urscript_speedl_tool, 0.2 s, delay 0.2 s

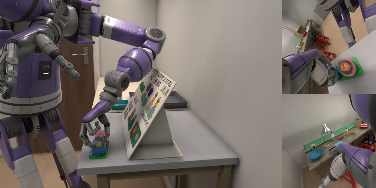R -171 79 378, 56 67 -49, -66 0 -75, 96, tips 15 -12 123, 21 106 124, 4 106 125, -13 107 122. L -143 358 664, 21 94 -27, 93 -10 36, 39, tips 15 -19 124, 23 -73 125, 6 -72 125, -10 -43 55. Base. Camera 408, 0 27 96, 100 -1 0

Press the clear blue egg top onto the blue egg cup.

speedl(in_tool([0.000, 0.000, 0.000, 0.00, 0.00, 0.00]), a=5) # right
rq_move(0) # right
set_thumb([0.000, 0.000, 0.000]) # right
set_index([0.000, 0.000, 0.000]) # right
set_middle([0.000, 0.000, 0.000]) # right
set_ring([0.000, 0.000, 0.000]) # right
speedl(in_tool([-0.001, -0.002, 0.002, 0.00, 0.00, 0.00]), a=5) # left
rq_move(191) # left
set_thumb([0.000, 0.000, 0.000]) # left
set_index([0.000, 0.000, 0.000]) # left
set_middle([0.000, 0.000, 0.000]) # left
set_ring([0.000, 0.000, 0.000]) # left
set_base([0.000, 0.000, 0.00])
